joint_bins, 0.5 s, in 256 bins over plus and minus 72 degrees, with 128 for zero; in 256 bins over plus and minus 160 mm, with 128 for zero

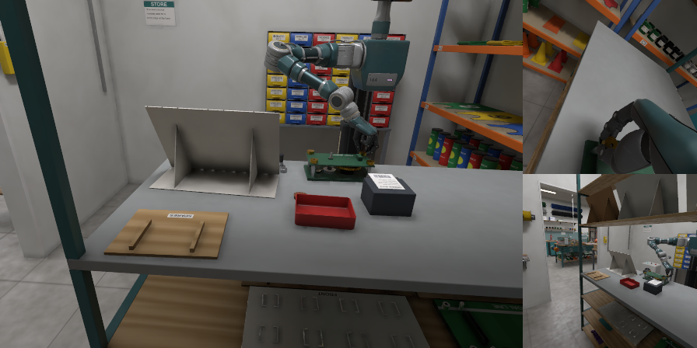R joints 92 67 -119 118 -87 31 157, 426 -149 81, 0 0 -100, 40 91 0, 10, tips 19 35 124, 23 56 124, 8 65 125, -10 43 56, -22 41 51. Torso joints 760. Base. Camera 1533 -608 455, -92 6 -39, 5 100 2

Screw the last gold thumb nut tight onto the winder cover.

127 129 129 130 118 127 141 32 131 116 132 129 131 129 129 139 132 128 128 128 128 128 128 129 128 128 128
